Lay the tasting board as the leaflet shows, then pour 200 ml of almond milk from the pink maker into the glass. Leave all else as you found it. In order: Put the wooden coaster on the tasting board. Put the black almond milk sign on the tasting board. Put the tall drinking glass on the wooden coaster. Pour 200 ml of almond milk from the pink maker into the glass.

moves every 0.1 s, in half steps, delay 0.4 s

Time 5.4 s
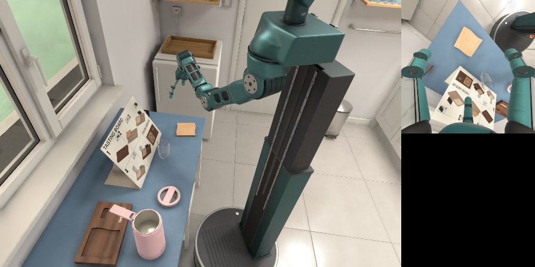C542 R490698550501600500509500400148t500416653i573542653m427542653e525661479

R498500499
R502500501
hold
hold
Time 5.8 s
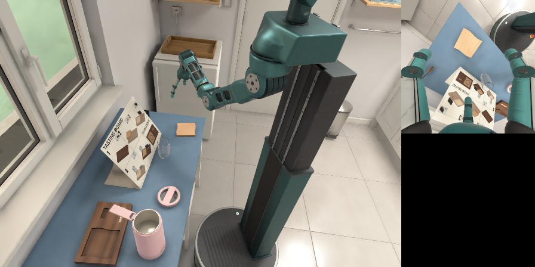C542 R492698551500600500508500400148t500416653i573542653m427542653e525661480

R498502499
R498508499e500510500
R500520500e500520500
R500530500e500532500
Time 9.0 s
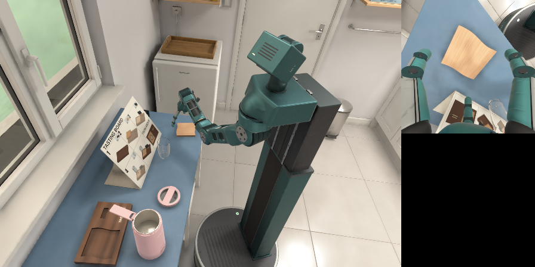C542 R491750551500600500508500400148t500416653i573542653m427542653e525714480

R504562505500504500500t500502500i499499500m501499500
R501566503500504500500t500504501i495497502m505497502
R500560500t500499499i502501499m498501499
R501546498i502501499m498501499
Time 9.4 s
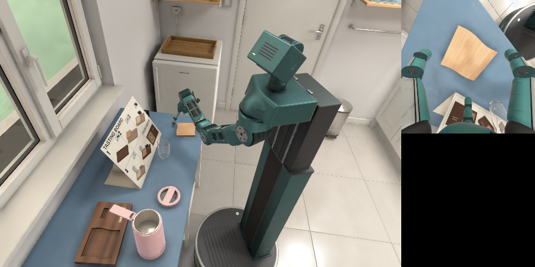C542 R491754551500600500507500400148t500416653i572542653m428542653e525714480

R501524498
hold
R500500500
hold
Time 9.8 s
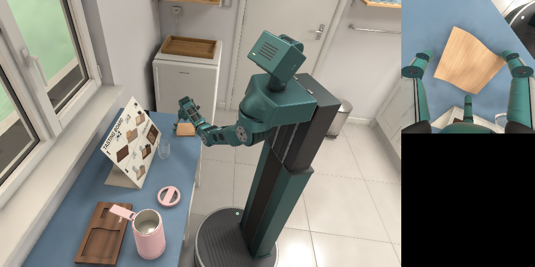C542 R492767552500600499505499400143t500419653i569540654m431540654e526715478

Rt500503500i498499500m502499500
Rt500506500i497498500m503498500
Ri497498500m503498500
Ri497498500m503498500
Rt500502500i497498500m503498500
hold
Rt500502500i497498500m503498500
Rt500502500i501501500m499501500
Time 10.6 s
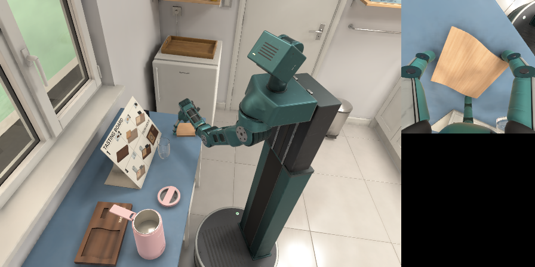C542 R492768552500600500505500400138t500424653i567539653m433539653e527716478

Rt500502500
Rt500503500m499501500
Rm499500500
Rt500502500
Rt500502500
hold
Rm499500500
Ri501500500
hold
Rt500498500
Rt500500501i494497501m505497501
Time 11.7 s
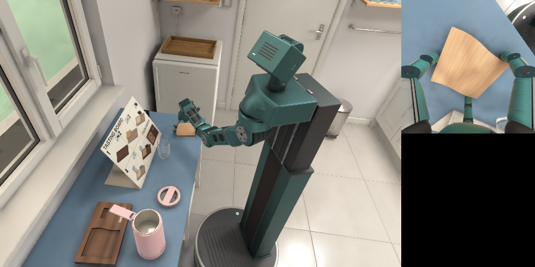C542 R492768552500600500505500400133t500430653i567539653m433539653e527716478

Rt500506501i487493503m512493503
Rt500512501i481489503m519489503
Rt500512501i482490503m518490503
hold
hold
Rm518490503
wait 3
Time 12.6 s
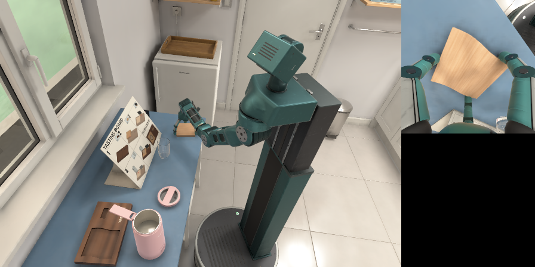C542 R492768552500600500505500400127t500433654i564537654m436537654e527716478

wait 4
R500496500
R500476500
R498452499
R490428494502498501500i483492503
R480414483500494500500i483492503
R466408468500492500500i483492503
R453412458500490500500i483492502m519490503
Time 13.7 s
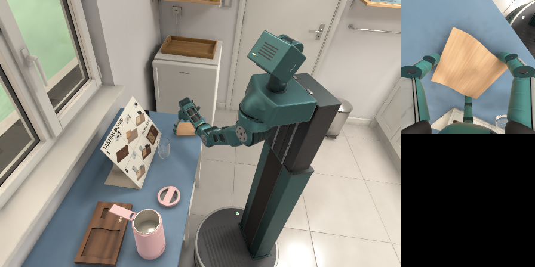C542 R492765552500600500505500400126t500433654i563537654m436537654e527716478

R444418450500486500500i483492502m519490503
R440424442500484500500i483492502m519490503
R438430437500484500500i483493502m519490503
R438434434499484502500i483493502m519490503
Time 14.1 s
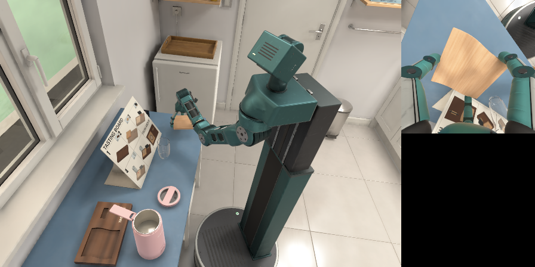C542 R487747547500600500509500400126t500433654i563537654m436537654e524714478

R437436431501484503500i483493502m519490503
R438440429501482503500i483493502m519490503
R439442428502482501500i483493502m519490503
R442446424502482501500i483493502m519490503
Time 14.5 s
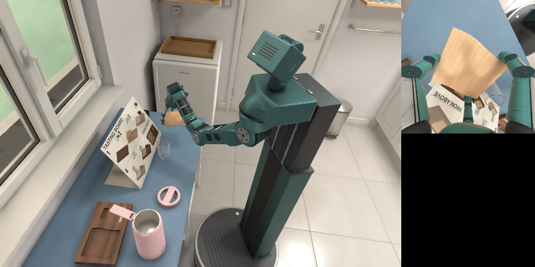C542 R474731534499600501520501402126t500433654i563536654m436537654e515711475

R441448422502482504500i483493502m519490503
R442450420502482504500i483494502m519490503
R443450418502480504500i483494502m519490503
R444454417502480504500i483494502m519490503
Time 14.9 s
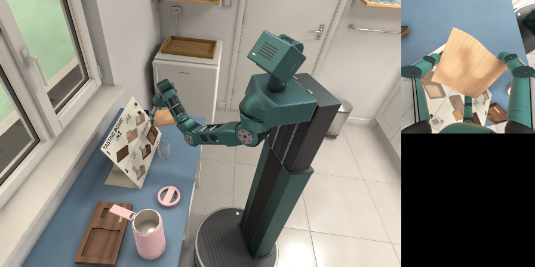C542 R460719519497600502533503406126t500433654i563536654m436537654e506707470

R445456415503480507500i482494502m519491503
R446458413503480507500i482494502m519491503
R446460410504480505500i482494502m519491503
R447462409504480505500i482494502m519491503
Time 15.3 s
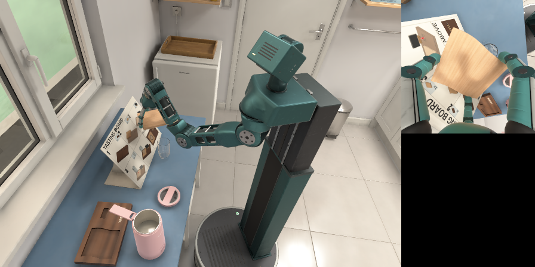C542 R448708501494600504546506411126t500433654i563536654m436537654e497703463

R447466409504478505500i482495502m519491503
R448470407504478505500i482495502m520491503
R449476405504478505500i482495502m520491503
R449480405502478504500i482495502m520491503
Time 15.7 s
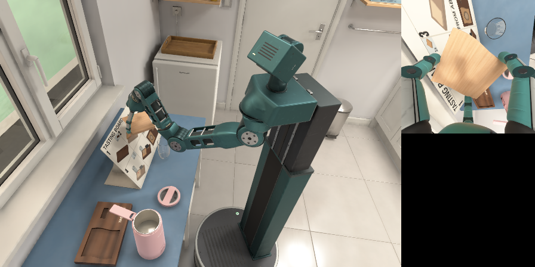C542 R436699482489599506558511419126t500433654i563536654m435537654e489699453

R450486404502478504500i482495502m520491503
R451492402504478505500i482495502m520491503
R452502400505478503500i482495502m520491503
R454508401503478502500i482495502m520491503
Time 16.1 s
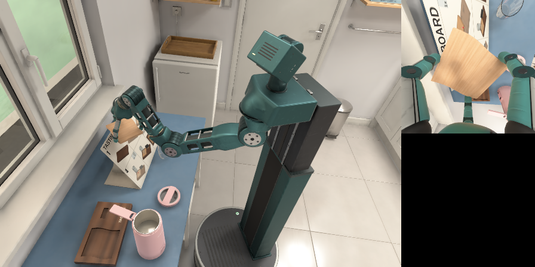C542 R425694462485599507570516431126t500433654i563536654m435537654e483694440

R457516401502478501500i482496502m520491503
R458524402503478499500i482496502m520491503
R465534404503478499500i482496502m520491503
R471542405503478499500i482496502m520491503
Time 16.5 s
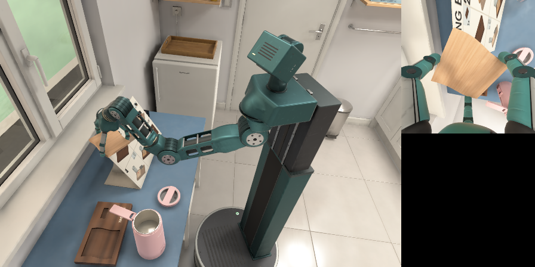C542 R414693441482598507580519444126t500433654i563536654m435537654e480691427

R477552407501480498500i482496502m520490503
R480558409500480496500i482496502m520490503
R485564412500480496500t499509501i482496502m520490503
R491568414500482496500t499509501i482496502m521490503
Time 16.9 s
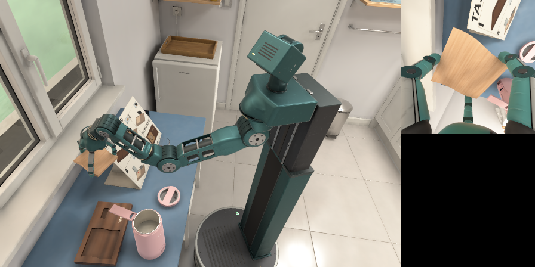C542 R406699419482598507589519458126t500433654i563536654m436537654e480690416

R500572419499484494500t499509501i482496502m521490503
R505576422497484493500i482496502m521490503
R512580427497484493500i482496502m521490503
R517582433498484492500i482496502m521490503
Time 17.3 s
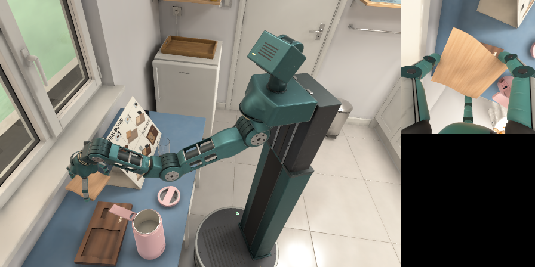C542 R402710402484599505594517470126t500433654i563536654m436537654e482691407

R522584436498486492500i482496502m521490503
R526588441498488492500i482496502m521490503
R530590446498490492500i482497502m521490503
R530586453498490492500i482497502m521490503
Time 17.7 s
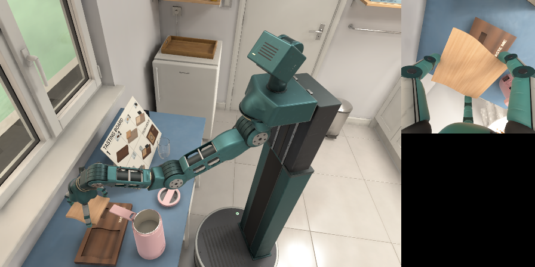C542 R404729383490599503598510483126t500433654i563536654m436537654e486694400

R529574466497492493500i482497502m521490503
R521558478498496496500i482497502m522490503
R511532490499498497500t499508501i482497502m522490503
Ri482497502m522490503
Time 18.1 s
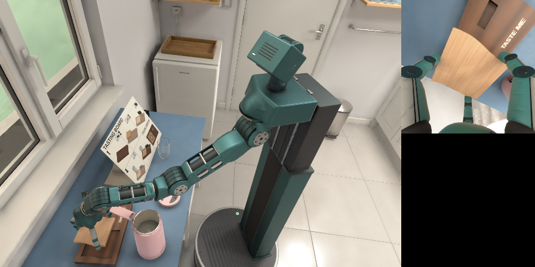C542 R410749371497600502600503492126t500433654i563537654m436537654e489697395

Ri482497502m521490503
Rt499508500i482497502m521490503
Rt499508500i482497502m521490503
Rt499508500i482497502m522490503
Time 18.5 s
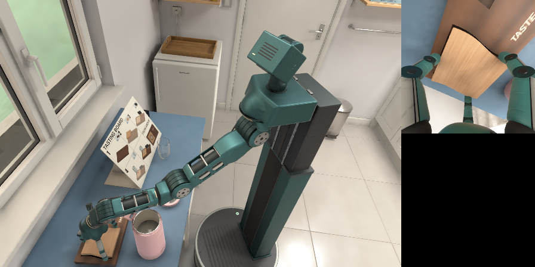C542 R414759367500600501600500495126t500433654i563537654m436537654e491699393

Rt499508501i482497502m522490503
Rt499508501i482497502m522490503
R500500500t499508501i482497502m521491503
R494506501t499508501i482497502m521491503
R492510502500498500500i482497502m522490503
R493514503i482497502m522490503
R499516502i482498502m522490503
R500508500t499508500i482498502m521491503
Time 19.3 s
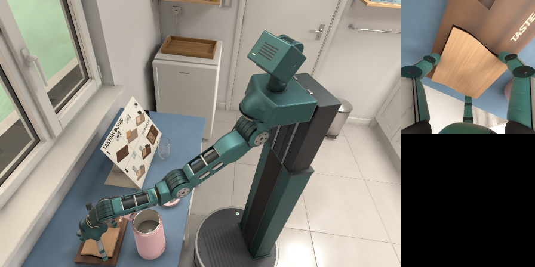C542 R413759367500600501600500495126t500433654i563537654m436537654e491699393

Rt499508500i482498502m521491503
Ri482498502m522490503
R500500500t499507501i482498502m522490503
Rt499507501i482498502m522490503
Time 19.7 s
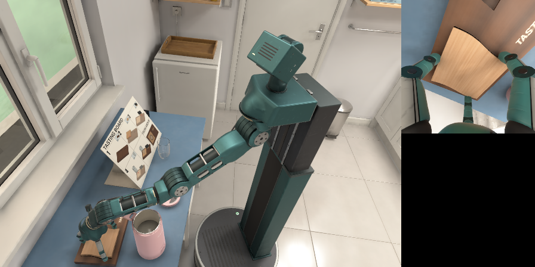C542 R412763367500600501600500496126t500433654i563537654m436537654e490696393

Rt499507501i481498502m521491503
Rt499506501i487497502m516493503
Rt500502500i495499501m505498501
Rt500499500i501500500m499500500
Ri501501500
Rt500498500i502501500m499501500
Rt500497500i502501500m498501500
Rt500492500i505503500m496502500
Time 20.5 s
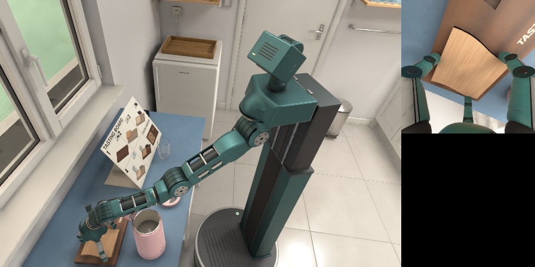C542 R412763367500600501600500496127t500433654i564537654m435537654e489696393

Rt500488500i505503500m495503500
Rt500489499i504503499m496502499
hold
hold
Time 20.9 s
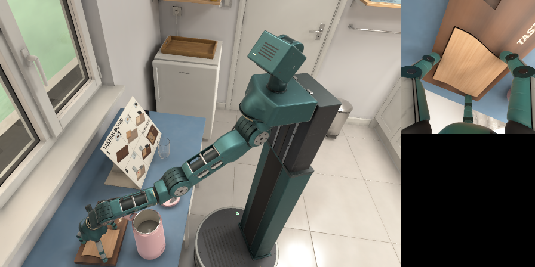C542 R412763367500600501600500496132t500430654i566538654m433539654e489696393

hold
hold
hold
R496470500499502502500t500506500i496498500m505497500
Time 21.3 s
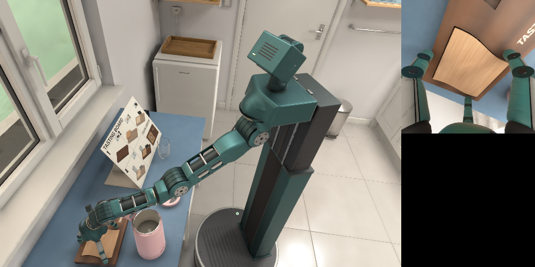C542 R412763367500600501600500496148t500418653i571541653m429541653e489696393

R487438501496504502500t500511500i491495500m509495500
R461418506490510508500t500511500i491495500m510494500
R435410513485518512500t500508499i491495499m509495499
R424408525483526515500t500505499i491495499m509495499
R425408535480530516500t500504500i491495500m510494500
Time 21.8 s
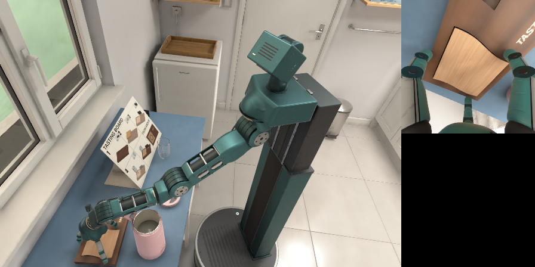C542 R412762367500600501600500496148t500417653i571541653m428541653e490696393

R432408547480532516500t500506500i490494500m511494500
R439408558480534513500t500507500i489494500m511494500
R452412571479536510500t500508500i490494500m511494500
R463416583479540510500t500508500i490494500m511494500
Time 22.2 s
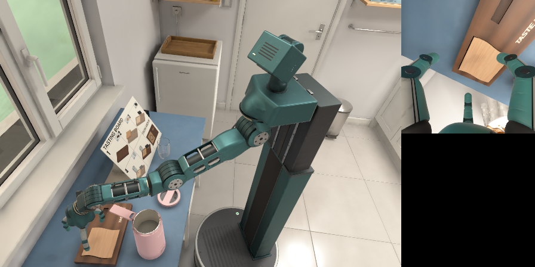C542 R400742369491599491598507483119t500431653i558534653m442534652e484687395

R477422592478542508500t500508500i490494500m511494500
R486424596478540508500t500509500i490494500m510494500
R489422595477538509500t500509500i490494500m510494500
R489422595476538511500t500510500i490494500m504498500
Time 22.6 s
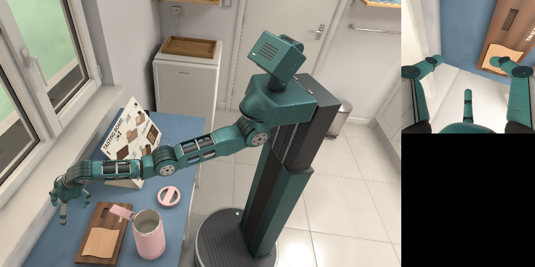C542 R386722381478595480589512457095t500439653i546527652m454526652e478676403

R487420591475534513500t500512500i495497500m504498500
R485422583479530515500t500512500i496498500m503498500
R486434567484524511500t500512500
R490452546489516510500t500503499i493496498m506496499
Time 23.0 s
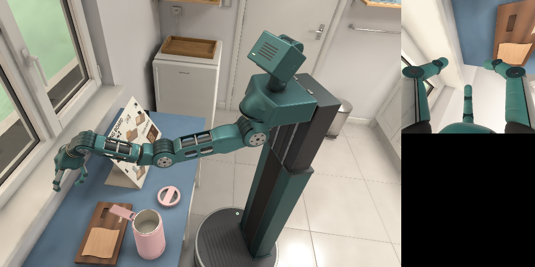C542 R382705401464589473571508430070t500449653i535520653m467519652e476678413

R495476523494508506500t500502500i499500500m501499500
R497492508t500503499i497498499m503498499
Rt500509498i493496497m508496497
Rt500500501i501501500m499500500
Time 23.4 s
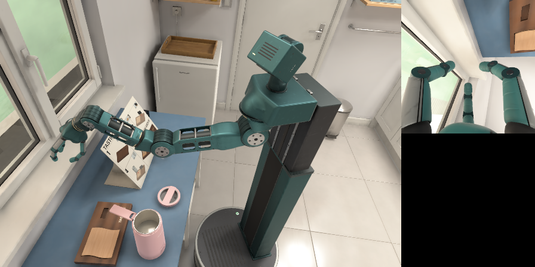C542 R378688419450581469553501415052t500464653i529517653m471517652e475674423

Rt500499501i504502501m497502501
B500500497
B500500492
B500500485
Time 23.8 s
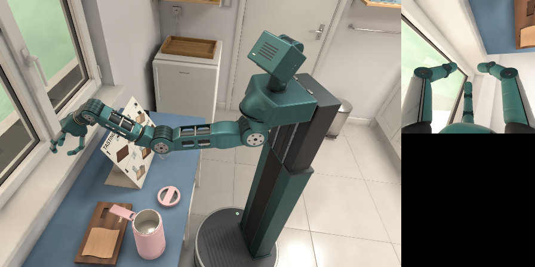C542 R377685422446578469550500413042t500469652i524514651m475514651e474673425

B500500479
B500500473
R501500503 B501500467
R501500503500502500500 B501500462
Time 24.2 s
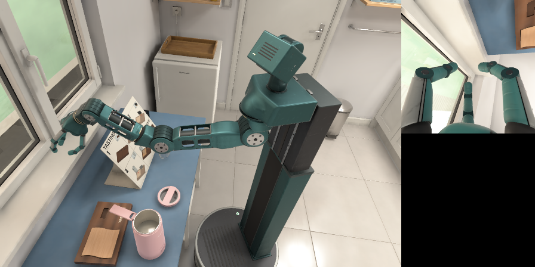C542 R377685424446578469549500413047t500468653i528516652m473516652e474673426

B500500456
B500500451
B500500447
B501500442
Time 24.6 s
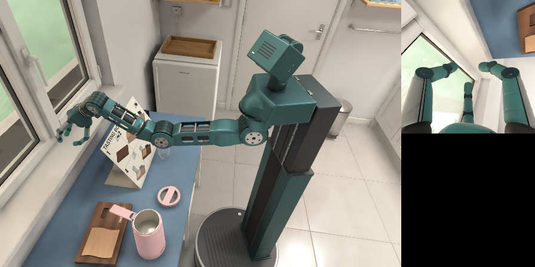C542 R377685439444578473543500410048t500468653i528516652m472516652e474673434

R501500503 B501500438
B501500433
B500500429
B500500426
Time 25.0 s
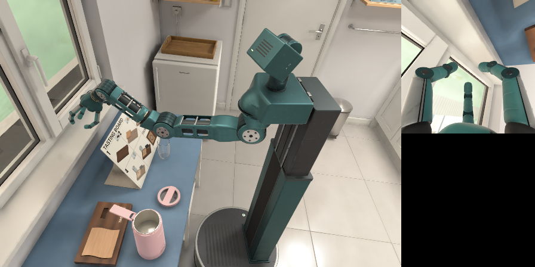C542 R381685468441579482528500404048t500468653i528516652m472516652e476673449

B501500424
B501500421
B501500419
B501500417
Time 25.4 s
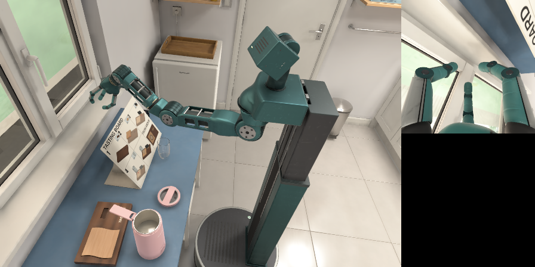C542 R392685507438579494509500400048t500468653i528516652m472516652e482673469

R502498501 B501500415
B501500413
B501500413
B500500413
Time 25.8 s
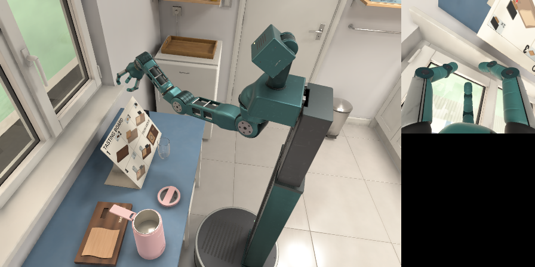C542 R416685548439579509485500401048t500468653i528516652m472516652e493673490

B500501414
B501501415
B501501416
B501501416
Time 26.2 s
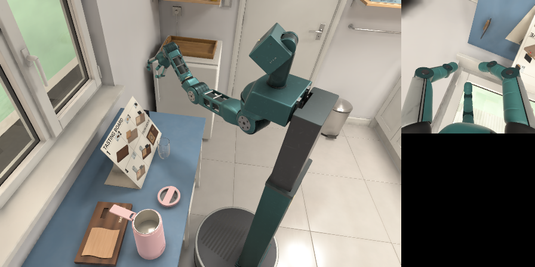C542 R451685586443579524461500408048t500468653i528516652m472516652e512673510

B501501419
B501501422
B501501424
B501501428
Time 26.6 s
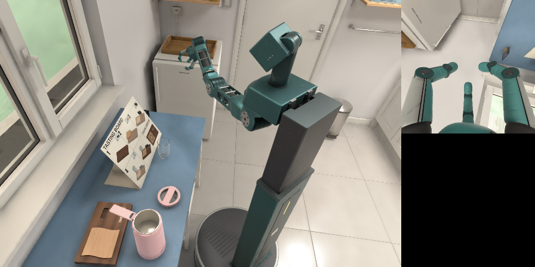C542 R495685613451579538438500421048t500468653i528516652m472516652e534673524

R498500499 B501501431
B501501436
B501501439
B501501444
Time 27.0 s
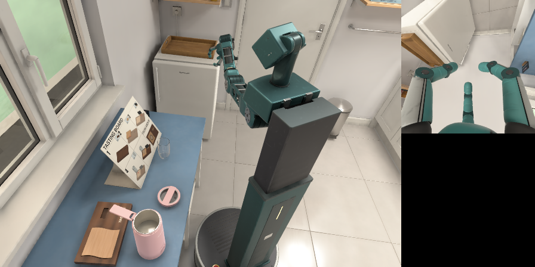C542 R541685627461579548422500438048t500468653i528516652m472516652e558673532

R498500499 B501501449
B500501454
R497500501 B500501460
B501501466
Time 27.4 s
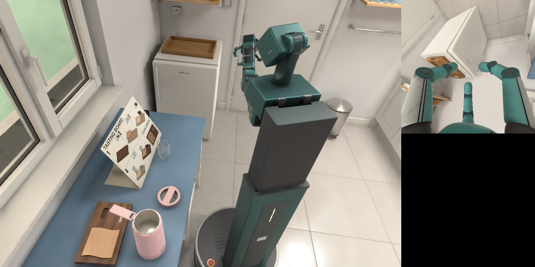C542 R580685631472579555411500455048t500468653i528516652m472516652e578673534

R497498501 B501501471
B501501475
B501501482
R497500501 B501501488
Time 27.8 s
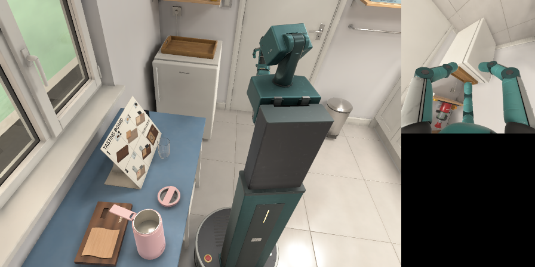C542 R606685629479579558406500466048t500468653i528516652m472516652e593673532

hold
hold
hold
hold
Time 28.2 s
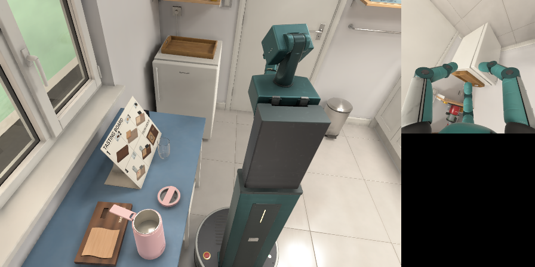C542 R623685626484578560403500475048t500468653i528516652m472516652e600673531

hold
B500500500
B502500506
B508500520
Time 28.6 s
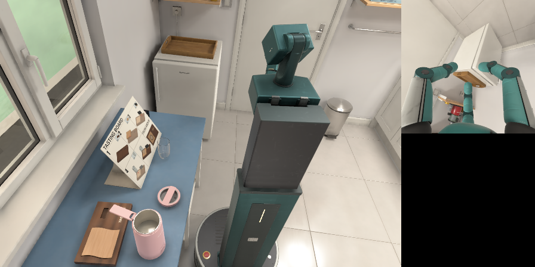C542 R624685626485578560403500476048t500468653i528516652m472516652e601673531

R496500502 B516500536
R493504507 B522501548
R493506507 B525501556
R495502504 B527501559
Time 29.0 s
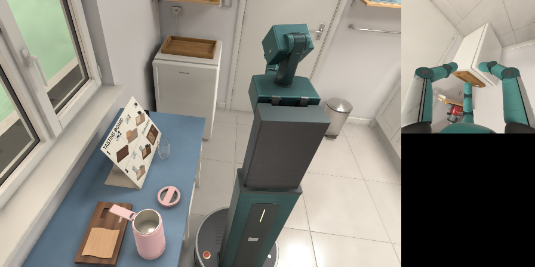C542 R622685626484578560403500474048t500468653i528516652m472516652e600673532

B527501558
B524501554
B519500543
B512500529
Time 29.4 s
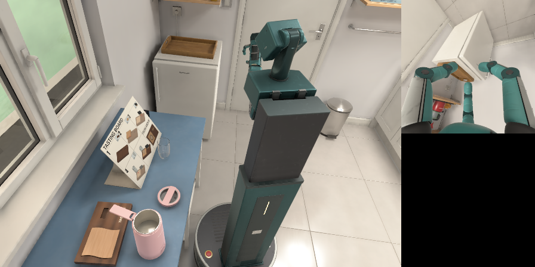C542 R591686640475578557408500460048t500468653i528516652m472516652e583673542

R505498496 B505500515
R509496497 B501500510
R508496495 B499500517
R498498499 B499500531
